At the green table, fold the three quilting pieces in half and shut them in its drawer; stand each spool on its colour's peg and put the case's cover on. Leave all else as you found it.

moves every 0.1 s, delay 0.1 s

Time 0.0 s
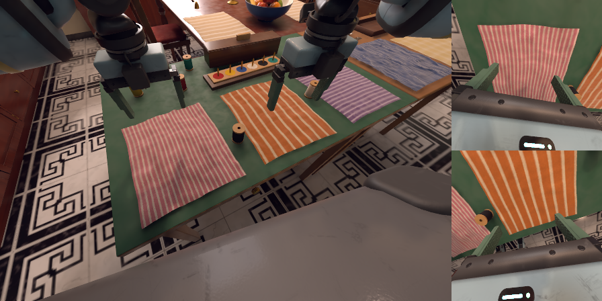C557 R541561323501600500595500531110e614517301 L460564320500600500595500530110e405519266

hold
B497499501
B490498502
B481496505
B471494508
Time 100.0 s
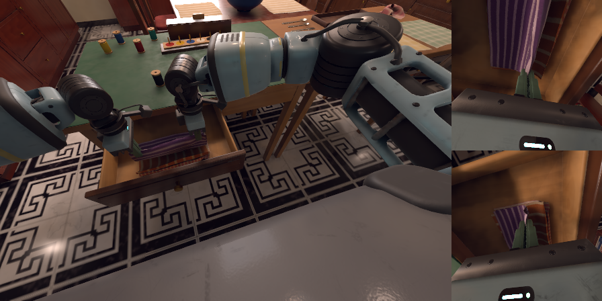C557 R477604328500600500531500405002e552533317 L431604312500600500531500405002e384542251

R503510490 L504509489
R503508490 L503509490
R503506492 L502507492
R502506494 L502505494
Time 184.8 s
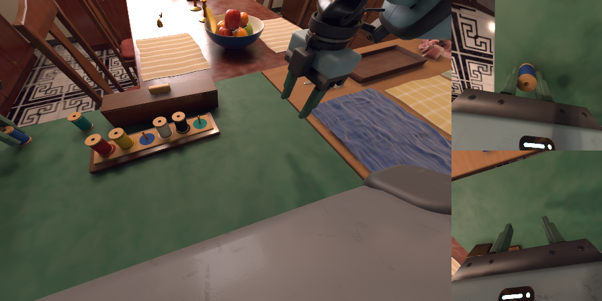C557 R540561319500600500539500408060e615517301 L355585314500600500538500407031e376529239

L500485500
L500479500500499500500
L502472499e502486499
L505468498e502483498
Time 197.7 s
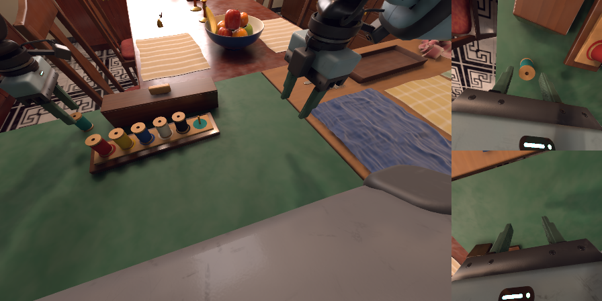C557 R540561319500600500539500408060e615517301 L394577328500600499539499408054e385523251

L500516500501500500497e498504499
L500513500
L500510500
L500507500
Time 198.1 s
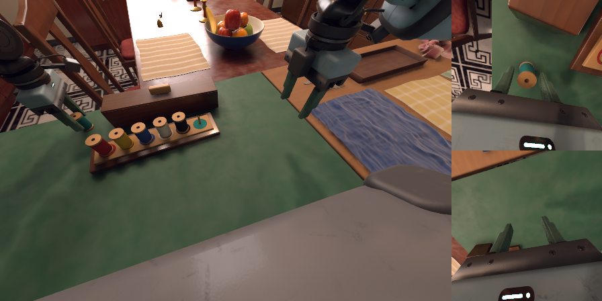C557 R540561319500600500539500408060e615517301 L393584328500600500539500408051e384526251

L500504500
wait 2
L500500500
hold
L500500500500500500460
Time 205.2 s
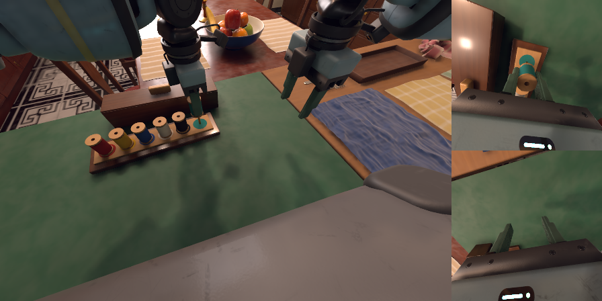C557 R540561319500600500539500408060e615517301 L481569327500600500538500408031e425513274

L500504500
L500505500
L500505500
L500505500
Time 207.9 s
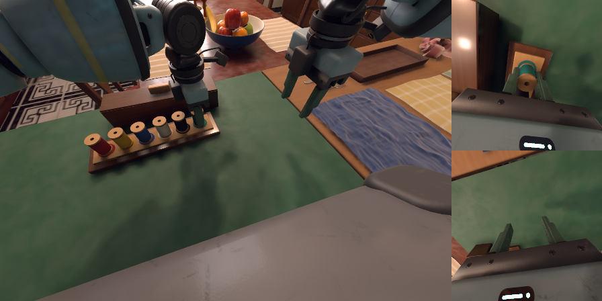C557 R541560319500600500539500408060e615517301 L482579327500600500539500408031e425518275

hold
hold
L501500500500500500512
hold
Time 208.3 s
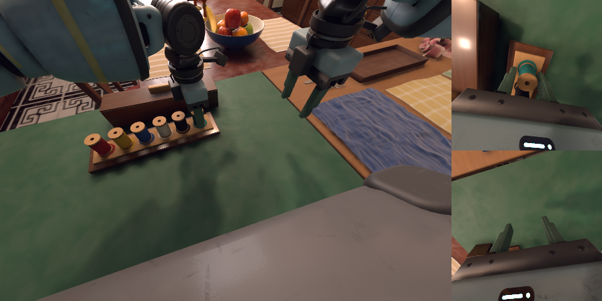C557 R541560319500600500539500408060e615517301 L481579327500600500539500408042e425518275

L500500500
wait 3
L500499500
L500498500
L500495500
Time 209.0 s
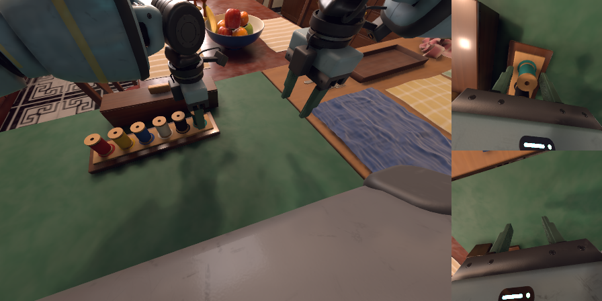C557 R541560319500600500539500408060e615517301 L481579327500600500539500408054e425518275

L500490500
L500486500
L500481500
L500478500
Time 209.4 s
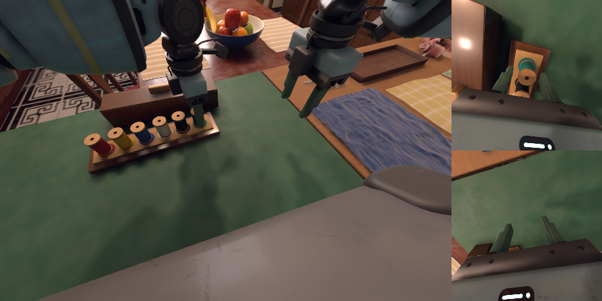C557 R541560319500600500539500408060e615517301 L481574327500600500539500408054e425516274

L500476500
L499476501
L494478505500501501500
L488482509500501500497
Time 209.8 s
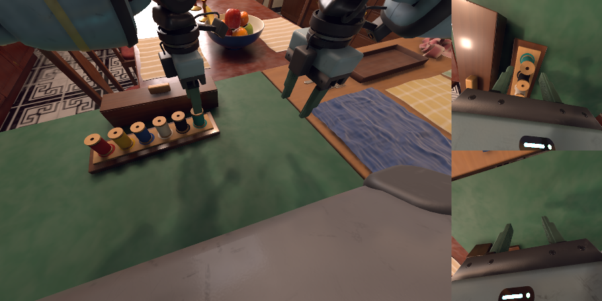C557 R541560319500600500539500408060e615517301 L481565327500600500538500408054e425512273

L480490514500502500500
L474496518500503500495
L473499520500503500500
L473500520500503500500e499503501
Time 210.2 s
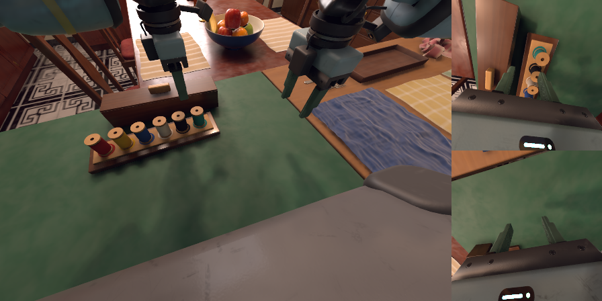C557 R541560319500600500539500408060e615517301 L472560334500600500535500406048e425512273

L473500520500503500500e502502502
L473500519500502501496
L475501518500502501500
L477500516501502500500
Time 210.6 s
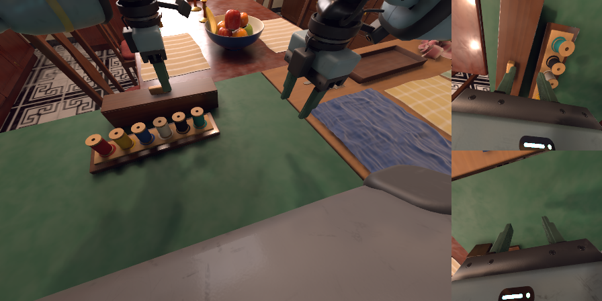C557 R540561319500600500539500408060e615517301 L460561342500600499532499405044e425514274

L482500513501502500500
L486500510
L491500507
L494500505500501500500
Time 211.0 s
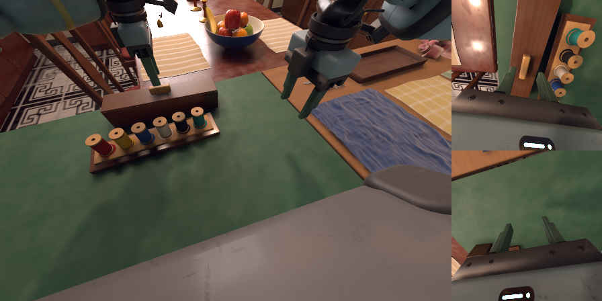C557 R540561319500600500539500408060e615517301 L453561347500600500529500404044e427516275

hold
hold
L500500500500500501497
L500501500
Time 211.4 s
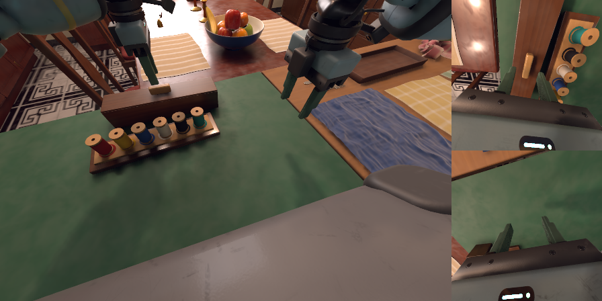C557 R540561319500600500539500408060e615517301 L452561348500600500528500404044e428517275

L500502500
L500505500
L500507499500499500497
L501510499
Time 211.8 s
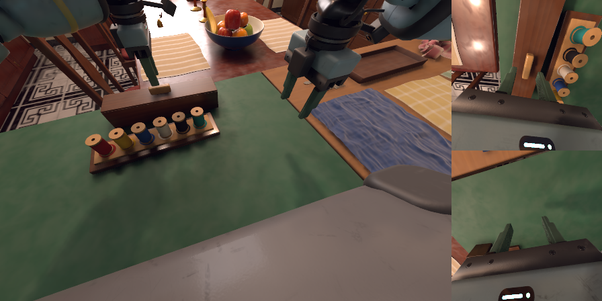C557 R540561319500600500539500408060e615517301 L452562348499600500529500404038e428517276

L500512499
L500513500
L500511500501500500497
L501509499
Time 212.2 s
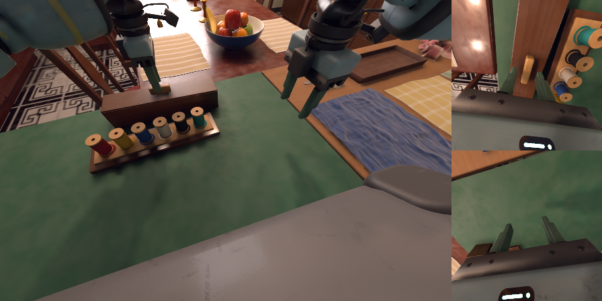C557 R540561319500600500539500408060e615517301 L452567348499600500529500404038e426519276

L500507499
L500505500
L500503500
hold
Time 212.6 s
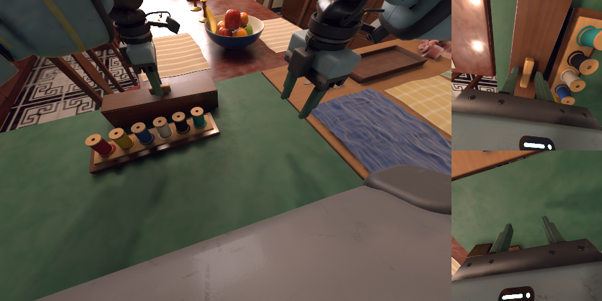C557 R540561319500600500539500408060e615517301 L452570348499600501529501404035e425521275

hold
L500500500500499500465
hold
hold
hold
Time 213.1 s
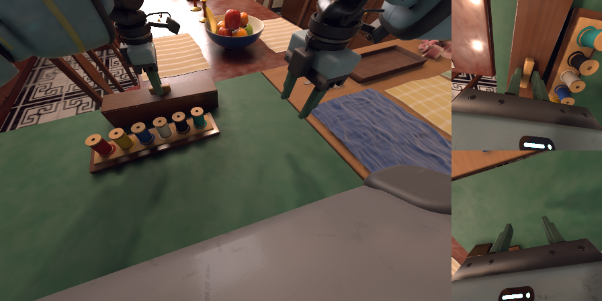C557 R540561319500600500539500408060e615517301 L452570348499600501530501405016e425521275

hold
hold
Re500500500 L500498500e502496500
L500496500e502495500
L500491500e501496499
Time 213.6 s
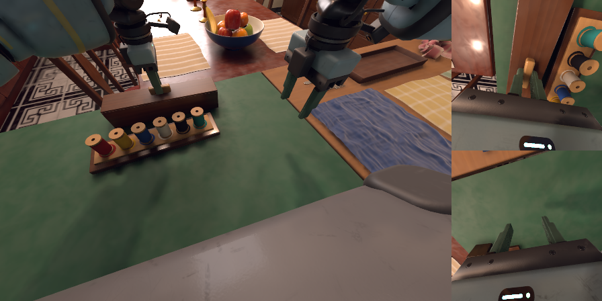C557 R540561319500600500539500408060e615517301 L452570348499600500530501405015e425520275

L500488500e502495499
L500483500e505490499
L500480500
L500479500
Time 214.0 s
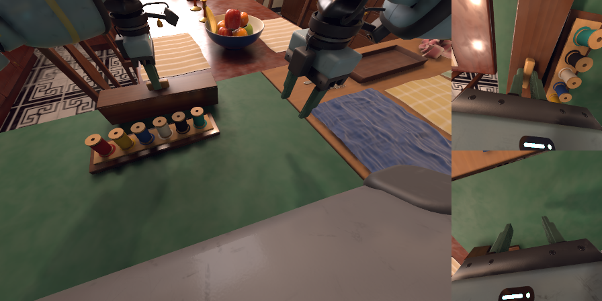C557 R541561319500600500539500408060e615517301 L452565348499600501530501405015e426517275

L500478500
L500478500
L500479500
L500479499
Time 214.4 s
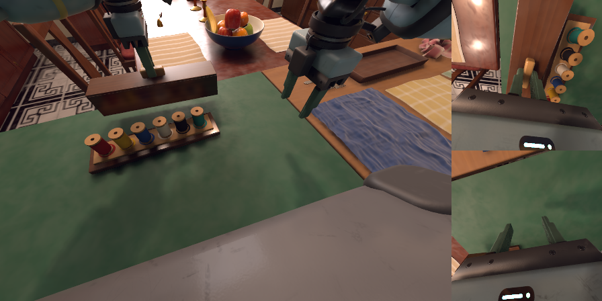C557 R541560319500600500539500408060e615517301 L452556348499600500530501405015e429514275

L500480497
L500485490
L500491482500499500500
L499496477500498499500
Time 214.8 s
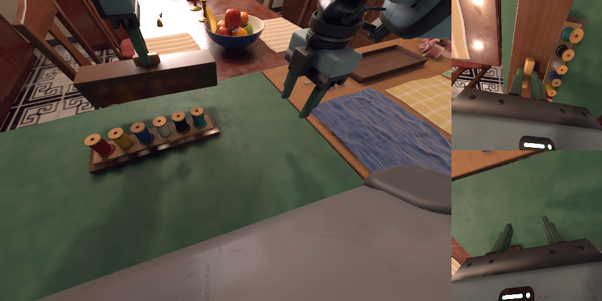C557 R540560319500600500539500408060e615517300 L452548346499600501530501405015e429510273

L500498475499498499500e471491487
L500499474499498500500
L500499474500498500500
L500500474500498500500
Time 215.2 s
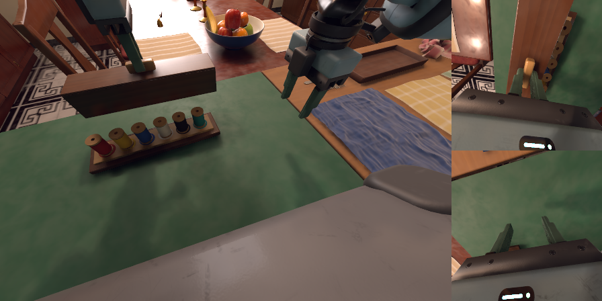C557 R541560319500600500539500408060e615517301 L452547337499600500532501405015e417507268

L500499474499498500500
L500499474499498499500
L500499476500498499500e483495488
L500500478500498500500e486494488
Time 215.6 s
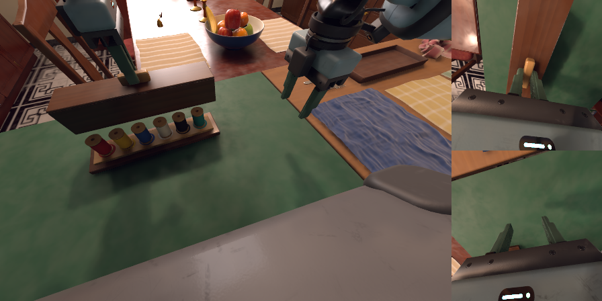C557 R541561319500600500539500408060e615517301 L452547325499600500536501407015e407505262

L500500480
L500503486499499500500
L500505493
L500506497
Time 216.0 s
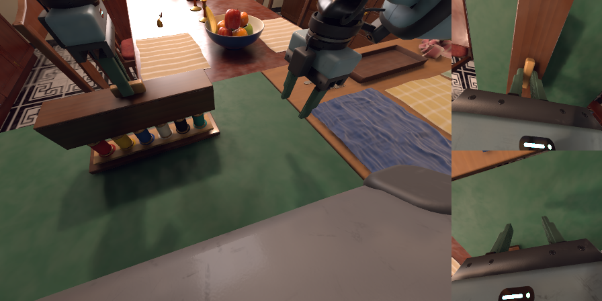C557 R541561319500600500539500408060e615517301 L452548316499600501538501408015e401504258

L500505499
L500504500
hold
L500500500
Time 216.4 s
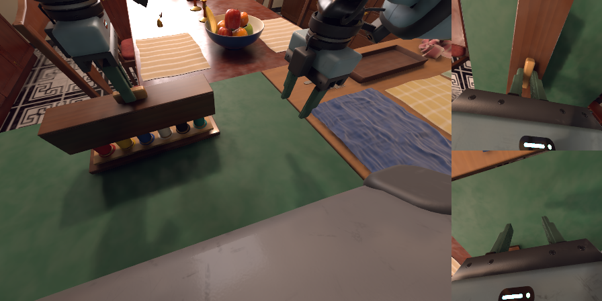C557 R541561319500600500539500408060e615517301 L452550315499600500538500408015e401505258

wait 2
L500500500
L500501500
L500503500
L500505500
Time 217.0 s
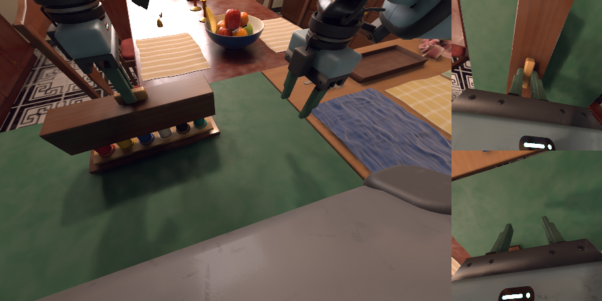C557 R541561319500600500539500408060e615517301 L452551315499600500538500408015e400506258

L500507500
L500508500
L500509499
L500510500
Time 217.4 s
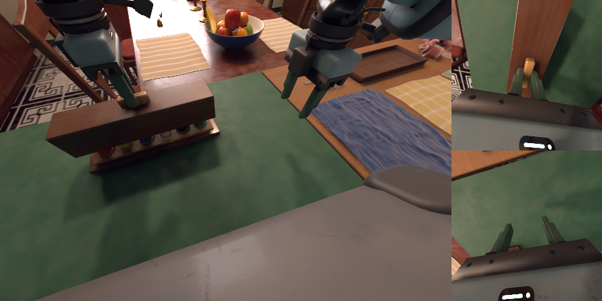C557 R540561319500600500539500408060e615517301 L452554315499600500538500408015e400507259

L500509500
L501509500e499502500
L501509499e500500500
L501508499
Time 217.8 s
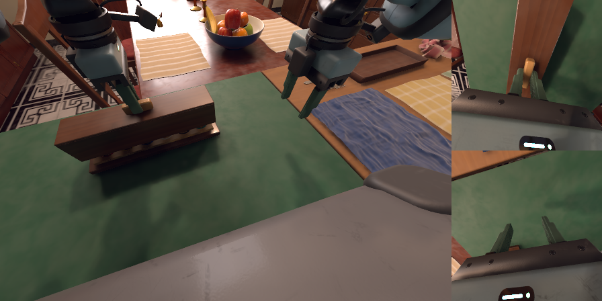C557 R541561319500600500539500408060e615517301 L452558315499600500538500408015e399509259

L500506500
L500504500
L500503500
hold
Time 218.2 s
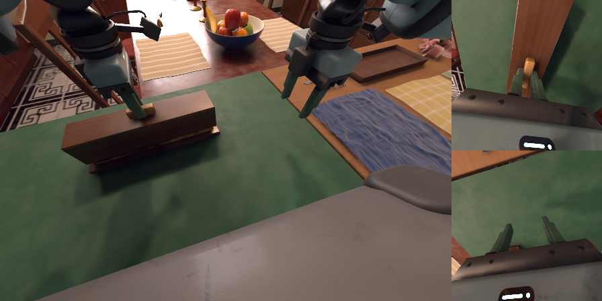C557 R541560319500600500539500408060e615517301 L452562315499600500538500408015e399510259

L500500500501499500500
hold
L500499500500500500500
hold
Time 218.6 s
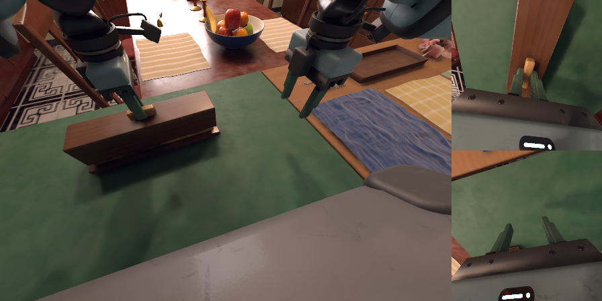C557 R541560319500600500539500408060e615517301 L452562315499600501539501408015e399510259

hold
L500500500
hold
L500501500
L500502499500501500500
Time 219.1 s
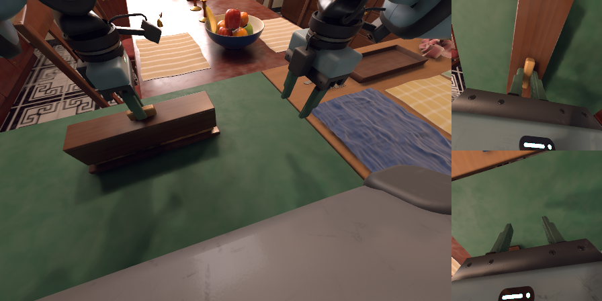C557 R541560319500600500539500408060e615517301 L452562315499600500539501408015e399510259

L500503499
L500503500
L500502500
L500502500
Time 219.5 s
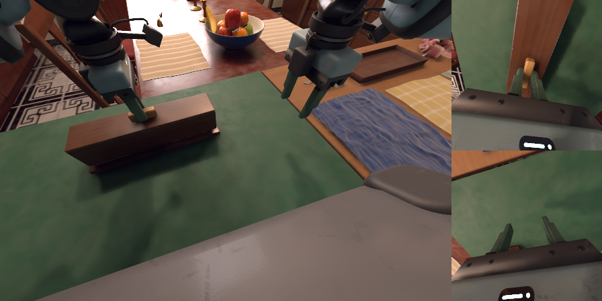C557 R541560319500600500539500408060e615517301 L452564315499600501538501407015e398511259

L500502499
L500503499
L500503500
L499502500
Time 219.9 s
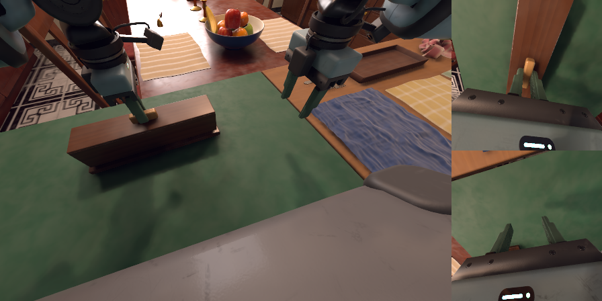C557 R541560319500600500539500408060e615517301 L452565315499600501538501407015e398512259

L500502500
L500502500
L500502500
L500502500
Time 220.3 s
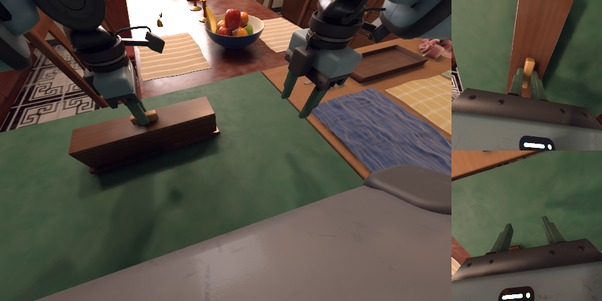C557 R541560319500600500539500408060e615517301 L452566315499600500538501407015e398512259

hold
L500499500
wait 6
L500502500
L500504500
L500506500
L500507500
hold
L500506500
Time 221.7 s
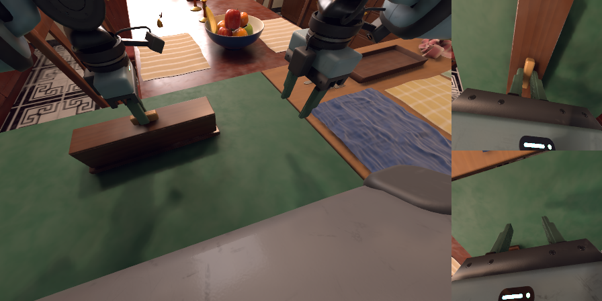C557 R540560319500600500539500408060e615517301 L452566315499600500538501407015e398512260

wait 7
L500504500
L500504500500500500515
L500503500
hold
hold
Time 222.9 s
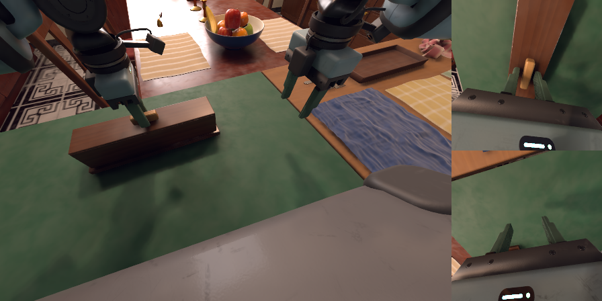C557 R541560319500600500539500408060e615517301 L452567315499600500538500407030e398513260

L500499500501500500515
hold
L500500500500500500500
hold
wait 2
